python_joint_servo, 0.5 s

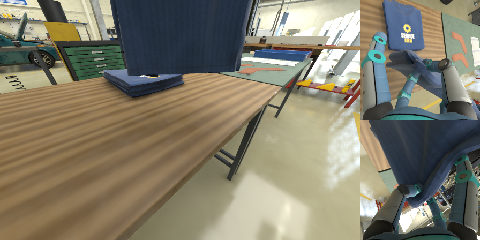R joints 120 52 -70 103 82 -92 77, 497 -106 424, 71 0 -70, 70 0 71, 3, tips 0 -1 121, 76 0 122, 0 15 123, -75 0 122. L joints 136 54 -91 102 -88 77 78, 496 102 420, 70 0 -71, 71 0 70, 3, tips 0 14 123, 75 0 122, 0 -3 120, -83 0 119. Torso joints 403. Base. Head 0 34. Camera 164 1 193, 82 0 -57, 0 -100 0
right.servo_j([2.094, 0.910, -1.213, 1.791, 1.428, -1.606, 1.341])
right.gripper.move(0.003)
right.move_thumb(0.000, -0.001, 0.121)
right.move_index(0.076, 0.000, 0.122)
right.move_middle(0.000, 0.015, 0.123)
right.move_ring(-0.075, 0.000, 0.122)
left.servo_j([2.368, 0.935, -1.591, 1.786, -1.533, 1.348, 1.367])
left.gripper.move(0.003)
left.move_thumb(0.000, 0.014, 0.123)
left.move_index(0.075, 0.000, 0.122)
left.move_middle(0.000, -0.003, 0.120)
left.move_ring(-0.083, 0.000, 0.119)
torso.move(0.403)
base.move(0.000, 0.000, 0.000)
head.move(0.001, 0.601)

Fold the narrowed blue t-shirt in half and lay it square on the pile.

right.servo_j([2.096, 0.911, -1.212, 1.793, 1.429, -1.608, 1.344])
right.gripper.move(0.000)
right.move_thumb(0.000, 0.019, 0.105)
right.move_index(0.076, 0.000, 0.121)
right.move_middle(0.000, -0.017, 0.099)
left.servo_j([2.369, 0.938, -1.590, 1.790, -1.533, 1.349, 1.368])
left.gripper.move(0.000)
left.move_thumb(0.000, -0.009, 0.107)
left.move_middle(0.000, 0.024, 0.097)
left.move_ring(-0.085, 0.000, 0.117)
base.move(0.017, 0.011, -0.301)
